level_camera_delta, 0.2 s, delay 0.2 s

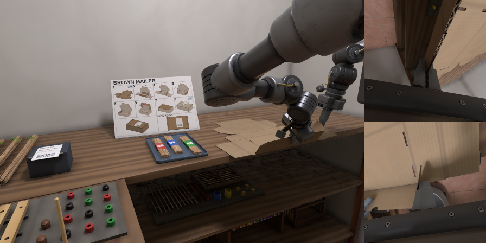R 579 291 949, -23 97 9, 91 18 38, 0. L 416 321 845, 21 76 61, -32 -54 78, 3. Base. Camera 362, -1 26 96, 100 4 0

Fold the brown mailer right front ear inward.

R448499483507500483500 L499503500499501499498 B500500500
